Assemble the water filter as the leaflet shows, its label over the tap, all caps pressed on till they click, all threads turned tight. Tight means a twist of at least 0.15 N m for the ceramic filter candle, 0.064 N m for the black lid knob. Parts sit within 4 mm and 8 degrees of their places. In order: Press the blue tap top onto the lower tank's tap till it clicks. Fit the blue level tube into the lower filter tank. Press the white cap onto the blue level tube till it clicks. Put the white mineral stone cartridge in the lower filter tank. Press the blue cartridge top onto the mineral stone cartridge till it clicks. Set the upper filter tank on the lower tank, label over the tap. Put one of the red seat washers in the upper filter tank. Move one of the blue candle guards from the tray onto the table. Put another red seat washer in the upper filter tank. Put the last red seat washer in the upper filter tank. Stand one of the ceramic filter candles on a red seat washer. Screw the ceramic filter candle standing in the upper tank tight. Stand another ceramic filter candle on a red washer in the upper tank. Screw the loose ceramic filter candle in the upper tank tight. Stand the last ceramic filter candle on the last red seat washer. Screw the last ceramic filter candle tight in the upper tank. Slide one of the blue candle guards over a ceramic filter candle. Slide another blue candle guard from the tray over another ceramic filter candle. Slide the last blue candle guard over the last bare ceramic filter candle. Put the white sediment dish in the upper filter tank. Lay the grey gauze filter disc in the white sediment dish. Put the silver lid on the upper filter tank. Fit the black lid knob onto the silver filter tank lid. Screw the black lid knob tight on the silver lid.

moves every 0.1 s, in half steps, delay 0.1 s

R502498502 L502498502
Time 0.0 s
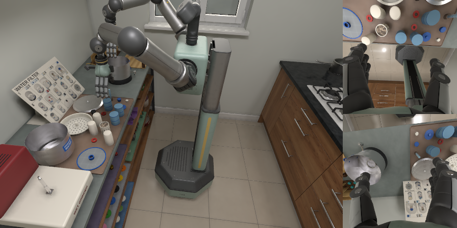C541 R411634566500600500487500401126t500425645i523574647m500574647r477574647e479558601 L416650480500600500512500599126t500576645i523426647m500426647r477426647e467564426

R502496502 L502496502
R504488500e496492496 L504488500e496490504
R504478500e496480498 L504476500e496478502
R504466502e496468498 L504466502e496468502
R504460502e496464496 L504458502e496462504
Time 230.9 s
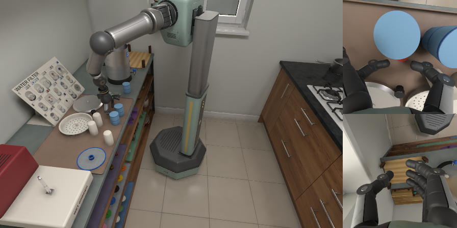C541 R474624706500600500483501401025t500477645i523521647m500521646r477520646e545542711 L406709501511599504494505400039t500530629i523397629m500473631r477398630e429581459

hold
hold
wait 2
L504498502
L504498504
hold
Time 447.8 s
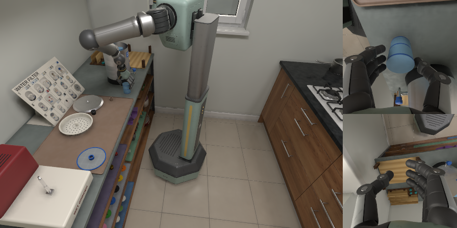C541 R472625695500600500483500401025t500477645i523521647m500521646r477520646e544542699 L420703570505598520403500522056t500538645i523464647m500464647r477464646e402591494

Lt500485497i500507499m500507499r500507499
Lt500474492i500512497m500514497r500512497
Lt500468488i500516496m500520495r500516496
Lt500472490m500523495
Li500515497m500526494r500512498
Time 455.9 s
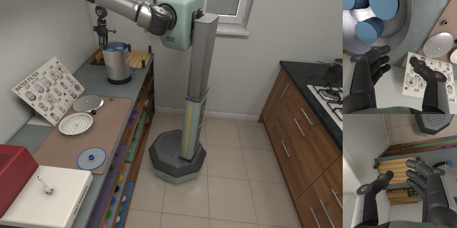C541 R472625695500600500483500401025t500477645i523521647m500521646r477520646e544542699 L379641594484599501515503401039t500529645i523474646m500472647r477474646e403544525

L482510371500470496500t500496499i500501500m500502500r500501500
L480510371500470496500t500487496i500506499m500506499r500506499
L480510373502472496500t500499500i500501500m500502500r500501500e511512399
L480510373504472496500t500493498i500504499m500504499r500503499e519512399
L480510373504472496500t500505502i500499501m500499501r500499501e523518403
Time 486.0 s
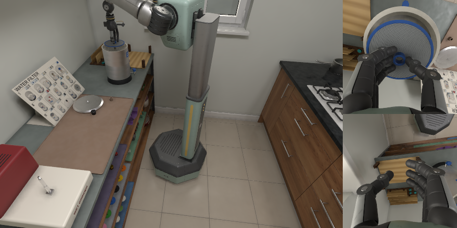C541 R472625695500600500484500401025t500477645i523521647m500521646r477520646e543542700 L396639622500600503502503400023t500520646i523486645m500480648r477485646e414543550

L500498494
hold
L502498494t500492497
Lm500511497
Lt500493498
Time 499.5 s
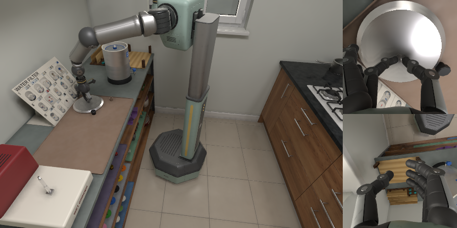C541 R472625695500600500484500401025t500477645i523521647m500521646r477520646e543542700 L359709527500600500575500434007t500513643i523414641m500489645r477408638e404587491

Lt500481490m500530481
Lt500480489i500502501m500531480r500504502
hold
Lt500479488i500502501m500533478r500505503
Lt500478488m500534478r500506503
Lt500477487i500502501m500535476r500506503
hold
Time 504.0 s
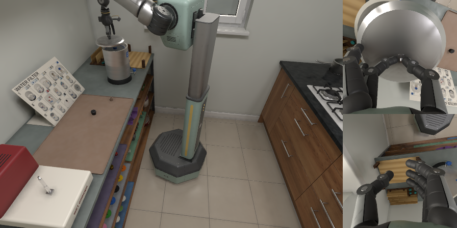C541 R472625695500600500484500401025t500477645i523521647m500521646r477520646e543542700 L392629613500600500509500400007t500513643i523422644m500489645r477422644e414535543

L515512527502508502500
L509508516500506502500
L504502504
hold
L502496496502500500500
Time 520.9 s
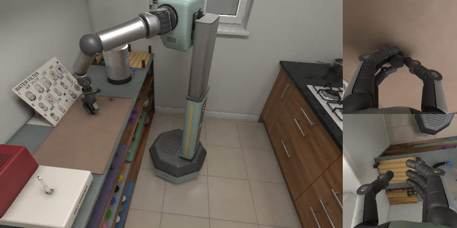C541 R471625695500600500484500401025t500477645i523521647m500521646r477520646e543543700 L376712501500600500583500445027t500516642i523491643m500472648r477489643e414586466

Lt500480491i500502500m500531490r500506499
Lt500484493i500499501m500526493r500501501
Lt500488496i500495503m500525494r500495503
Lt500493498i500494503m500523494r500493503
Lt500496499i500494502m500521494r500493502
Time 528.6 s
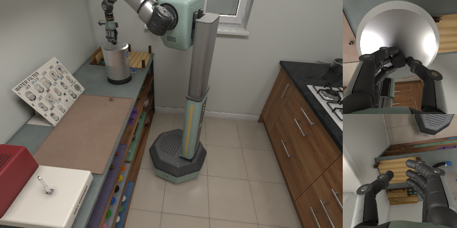C541 R472625695500600500484500401025t500477645i523521647m500521646r477520646e543542700 L396639621503600503536496593029t500522645i523488645m500476647r477488645e422530553

L500500494500608500500i500499500m500513496e503512514
L500500494500596500500e498516512
L500500496500578500500m500515496e496518510
L498500496500546500500t500490497
L500500496500516500500t500489497i500501500m500516496r500501500
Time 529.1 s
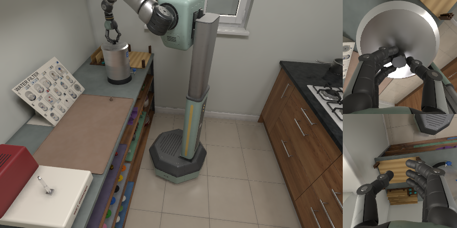C541 R472625695500600500484500401025t500477645i523521647m500521646r477520646e543542700 L396639621504600500594496534029t500522645i523488645m500476647r477487645e422532554

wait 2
Lt500493498m500510498
L500498496t500499500i500499500m500502500
Lt500501500m500499500r500499500
Li500498500r500498500
Lt500501499i500498500m500499499r500497500
Li500498500m500499500
Lt500504499i500495500m500496499r500495500
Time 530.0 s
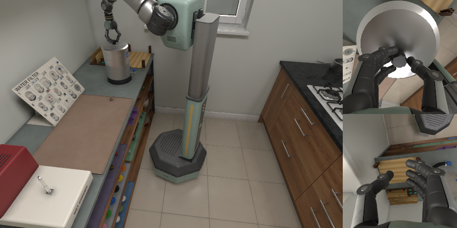C541 R472625695500600500484500401025t500477645i523521647m500521646r477520646e543542700 L396638621504600500595496531032t500524645i523487645m500474647r477486645e422532555

Lt500508500i500488501m500493500r500489501
Lt500508500i500487501m500495499r500488501
Lt500504500i500490502m500498500
Lt500501500i500494501m500501500
Lm500503500r500497501
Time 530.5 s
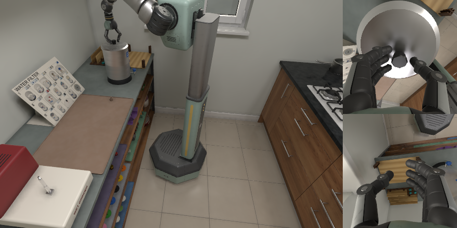C541 R472625695500600500484500401025t500477645i523521647m500521646r477520646e543542700 L395639621504600500595496531045t500531645i523475646m500469647r477474646e422532555

L502498496500490500500t500499500
L502498496500464500500
L502498496500434500500
L502498498500410502500
L502498498500394502500
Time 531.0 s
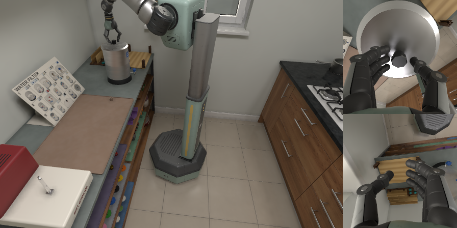C541 R472625695500600500484500401025t500477645i523521647m500521646r477520646e543542700 L396638621504600501584496555042t500531645i523472646m500471647r477472647e420534553

L502498496502388500500
L502498496502390500500
L502498496500388500500
L502498498500390500500
L502498498500388500500
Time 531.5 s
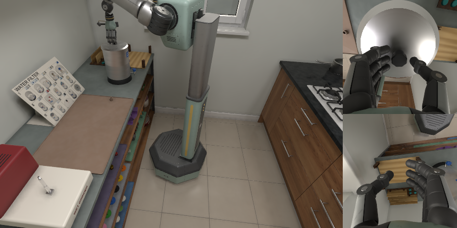C541 R472625695500600500484500401025t500477645i523521647m500521646r477520646e543542700 L396638621501600504495496600042t500530645i523472646m500471647r477471647e414541548

L502498498500386502500
L500498496500388502500e502506512
L500498496500390500500e509494514
L502496498500390500500e511494518
L502498496500390500500e511496518
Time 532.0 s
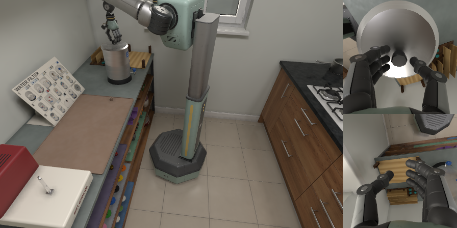C541 R472625695500600500484500401025t500477645i523521647m500521646r477520646e543542700 L395638621497600503410496543042t500530645i523472646m500471647r477471647e412545548

L502498496500388502500e511496518
L500498496500388502500e511498518
L500496496502388500500e511498520
L502498496502390500500e513494518
L502498496500388502500e511502518
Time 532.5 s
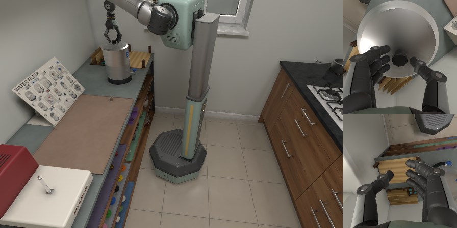C541 R472625695500600500484500401025t500477645i523521647m500521646r477520646e543542700 L395638621496600499418496442042t500530645i523472646m500471647r477471647e415543552

L502496496500388502500e509506518
L502496496502388500500e507504514
L502496494502388500500e506500512
L502498494500386500500e504504512
L502498496500394500500t500497500i500502500m500503500r500503500e504504510
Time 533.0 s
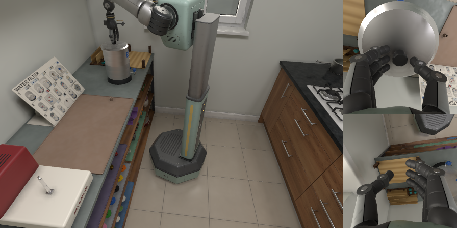C541 R472625695500600500484500401025t500477645i523521647m500521646r477520646e543542700 L395637621499600496511496401042t500530645i523472646m500471647r477471647e416543554

L502500496500416502500t500494500i500506500m500507500r500507500
L502498496500440502500t500491500i500509500m500506500r500505500
L502498496502470500500t500495500i500505500m500505500r500505500
Lt500498500i500505500m500500499r500505500
L502498496500500500500t500496499i500501500m500503499r500502499
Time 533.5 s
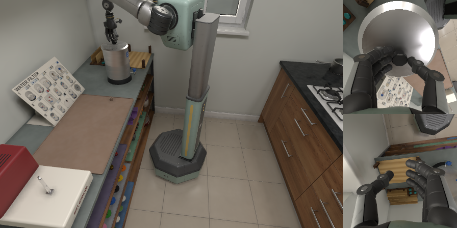C541 R472625695500600500484500401025t500477645i523521647m500521646r477520646e543542700 L395637621501600496572496430032t500525645i523479646m500476647r477477647e415545554

Lt500483494i500507498m500510497r500508497
Lt500472487i500513495m500517495r500513495
Lt500469484i500515494m500520493r500514494
L500500498t500471485i500510496m500521493r500510496
L498502498500510500500t500472486i500506498m500526491r500507498
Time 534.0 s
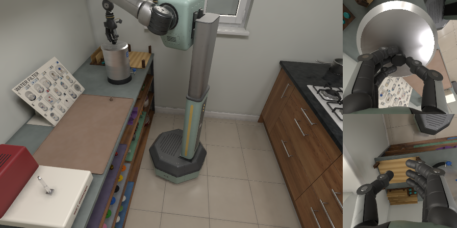C541 R472625695500600500484500401025t500477645i523521647m500521646r477520646e543542700 L396637620501600496572496430028t500520643i523490643m500474647r477489643e416545554

L498502498500534500500t500474487i500503499m500528491r500503500
L498502500500562500500t500475488i500502500e512484512
L498502500500588498500m500527491r500501500
L498502500500606498500t500476489i500501500m500526492
L500502502498610500500t500477490m500525492r500500501e520474513
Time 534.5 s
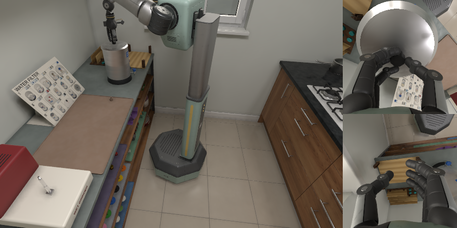C541 R472625695500600500484500401025t500477645i523521647m500521646r477520646e543542700 L395637620499600496536496407028t500519643i523492642m500474647r477492642e417541554

L500502502498610500500t500478491i500500501r500499501
L502502502498610500500t500479491m500524493
L502502502500610500500t500480491i500499500e508488502
L502502502500612498500t500481492i500499500m500523493r500498500e500500498
L502500500498610500500t500483493i500498501m500522494r500497501e496504496
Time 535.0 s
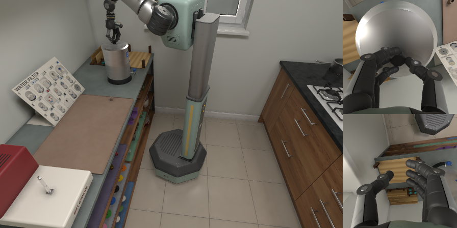C541 R472625695500600500484500401025t500477645i523521647m500521646r477520646e543542700 L395637621496600498439496421028t500519644i523492643m500474647r477492643e420534554

L504500500498612500500
L504502500498610500500e500498498
L506502498500610500500t500484494i500499500e494506494
L506502496500608500500t500483494r500499501e492508494
L506502496500608500500e496506498
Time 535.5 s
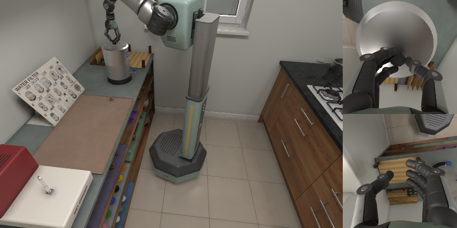C541 R472625696500600500484500401025t500477645i523521647m500521646r477520646e543542700 L395638621496600502401496513029t500519644i523491643m500474647r477491643e419534552

L504502496500608500500e496506500
L504502494500608500500t500485494i500499501m500521494r500498501e496508500
L504502494500608500500t500486495i500498501m500517496e496508502
L502502494500608502500t500487495r500497501e498508506
L502502494500608502500t500488496i500498501e502504508
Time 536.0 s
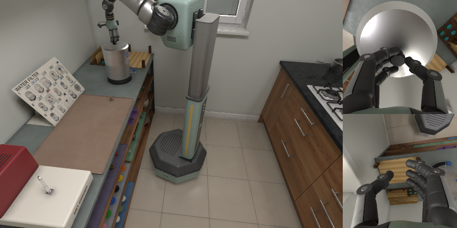C541 R472625695500600500484500401025t500477645i523521647m500521646r477520646e543542700 L396637622501600504460496592029t500519644i523491643m500473647r477491643e418534550

L502502492500610500500t500489496r500497501e502508510
L500502492500610500500i500498501m500519495e502508512
L498502494500608500500t500490496e500512512
L498502494500608500500r500497501e505508516
L500502494500608500500e509504518
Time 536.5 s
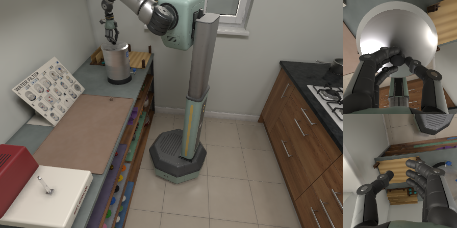C541 R472625695500600500484500401025t500477645i523521647m500521646r477520646e543542700 L396637621503600502558496582029t500519644i523490644m500473647r477490643e419535552

L498502496500604500500
L498502498500584500500t500487496m500519495r500499501
L498502498500560500500
L500502496500530500500t500485495i500501500r500502500
Lt500486495r500502499
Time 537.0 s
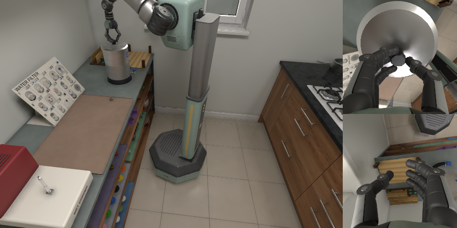C541 R472625695500600500484500401025t500477645i523521647m500521646r477520646e543542700 L396638621503600498599497512029t500521644i523489644m500474647r477488644e423532555

hold
Lt500488496i500499500m500516496
Lt500492498i500499500m500510498r500501500
L500500496t500499500i500499500m500502500r500500501
Lt500501500m500499500r500499500
Lr500499500
Lt500500499i500499500m500499500r500498500
Lt500501500i500498500m500499500
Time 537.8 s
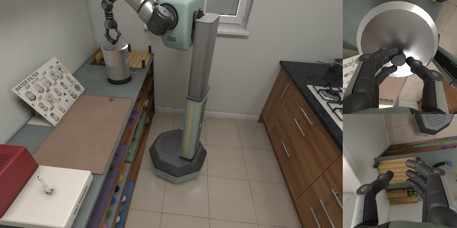C541 R472625695500600500484500401025t500477645i523521647m500521646r477520646e543542700 L396638621504600498600497507032t500522645i523489644m500473647r477489644e423532556

Lt500504500i500495500m500496500r500495500
Lt500508500i500487501m500493499r500487501
Lt500510500i500486502m500495500r500487502
Lt500505500m500498500r500489502
L502498498i500493501m500501500r500494501
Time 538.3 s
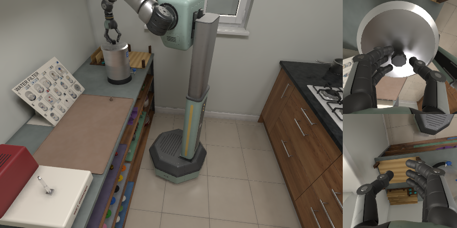C541 R472625695500600500484500401025t500477645i523521647m500521646r477520646e543542700 L395638621504600498600497508045t500530645i523477646m500467647r477476646e423532555

Lm500503500
L502498496500490500500m500503499r500498500
L502498496500464500500m500503499
L502498498502436500500
L500498496502412500500m500501500
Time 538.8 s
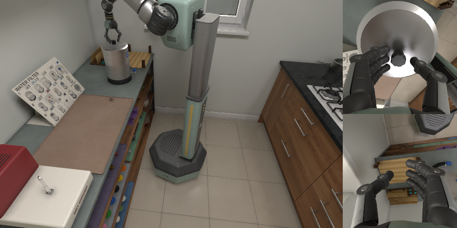C541 R472625695500600500484500401025t500477645i523521647m500521646r477520646e543542700 L396638621504600499597497526043t500531645i523472646m500470646r477472646e422533555

L500500496500398500500
L502500496500394500500
L504498498500392502500
L504498498500392502500
L502498496500394500500
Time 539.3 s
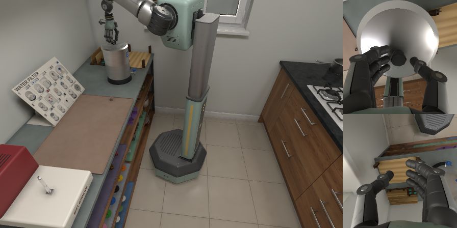C541 R472625695500600500484500401025t500477645i523521647m500521646r477520646e543542700 L396638621502600503532496595043t500531645i523472646m500471646r477472646e415539550

L502500496500392500500
L500500498502392502500
L500498498502394502500e496512504
L502498496500392500500e504500510
L502498498500390500500e509496514
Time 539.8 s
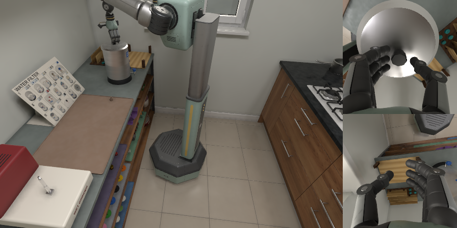C541 R471625695500600500484500401025t500477645i523521647m500521646r477520646e543542700 L395638621499600504436496577043t500531645i523472646m500471646r477472646e412545547

L502498498500390500500e509498514
L502496496500394502500e509498516
L500498496500392502500e509500516
L500498496502390500500e509498518
L500498496502390500500e511496518
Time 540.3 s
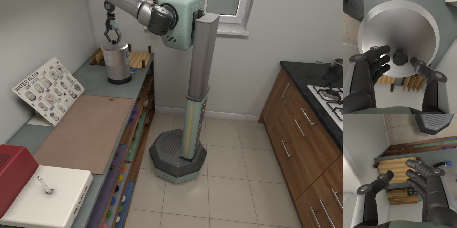C541 R472625695500600500484500401025t500477645i523521647m500521646r477520646e543542700 L395638621495600501401496483043t500531645i523472646m500471646r477472646e413544550

L502498496500394500500e513498520
L502498496500392500500e511502520
L502498496500392502500e509504518
L502498496500392502500e511500518
L502498494502392500500e509498514
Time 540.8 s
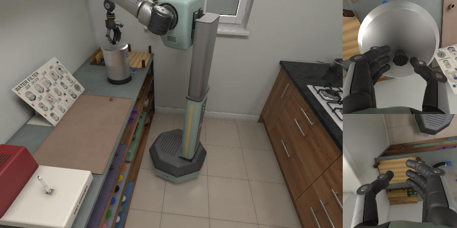C541 R472625695500600500484500401025t500477645i523521647m500521646r477520646e543542700 L395638621497600497463496407043t500531645i523472646m500471646r477472646e416543553

L502498494502392500500e504502510
L502498494500392500500e502510510
L502498496500398500500t500497500i500502500m500502500r500502500e502510508
L502500496500418502500t500494500i500505500m500506500r500506500e502504506
L502498496500440502500t500491500i500509500m500509500r500509500
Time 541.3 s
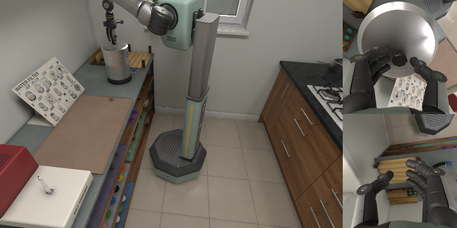C541 R472625695500600500484500401025t500477645i523521647m500521646r477520646e543542700 L395637621501600495557496418041t500530645i523473646m500472646r477472646e416543555

L502498496502470500500t500497499i500501500m500501500r500501500
L502500496t500489497i500505499m500505499r500505499
L502498496500500500500t500478491i500509497m500511496r500509497
L502498496t500469485i500515495m500518494r500516494
Lt500473487
